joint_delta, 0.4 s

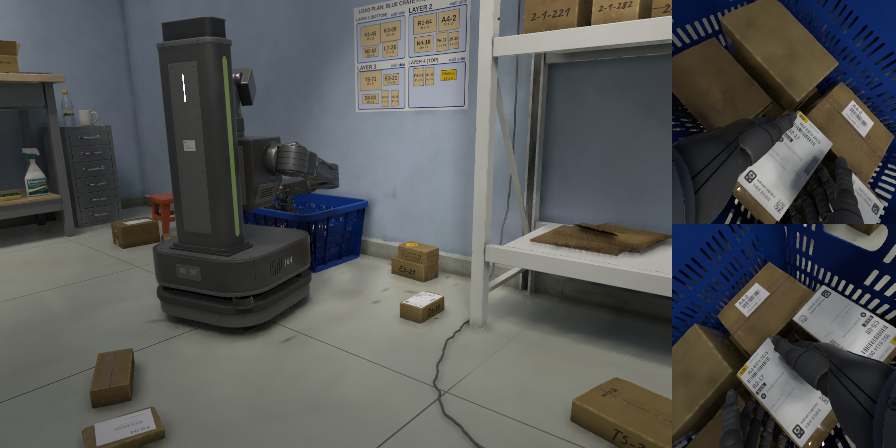R joints 74 -1 -99 72 -130 63 8, 562 152 190, 45 71 -55, 16 -66 -73, 22, tips 58 74 72, 27 105 94, 5 112 100, -17 105 96, -38 89 83. L joints 94 46 -127 93 -86 26 -65, 556 158 191, 4 -84 -54, -48 -49 73, 22, tips 58 -74 73, 26 -105 95, 4 -112 100, -17 -105 96, -38 -89 83. Torso joints 58. Base. Camera -1296 -1098 673, 86 46 -22, 47 -88 -3

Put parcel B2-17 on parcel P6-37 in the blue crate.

R498502501501493492504504t500500500i500503498m500504498r502500501l502498501 L495499505499512500491498t500500500i499503502m499500500r499497498l500497498 B500500500
